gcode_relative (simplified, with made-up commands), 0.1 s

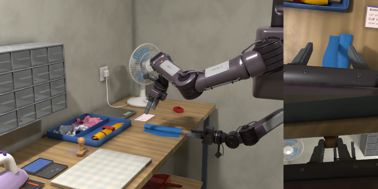R 421 -71 830, 100 -5 0, 5 100 -1, 27. L 616 -25 944, 42 -2 -91, -4 -100 0, 77. Base. Camera 24 1420 1405, 39 -89 -24, -92 -40 -1

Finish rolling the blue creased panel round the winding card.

T1 G91 G1 X0.3 Y0.4 Z0.7 A-4.1 B0.3 C0.0 S20.2
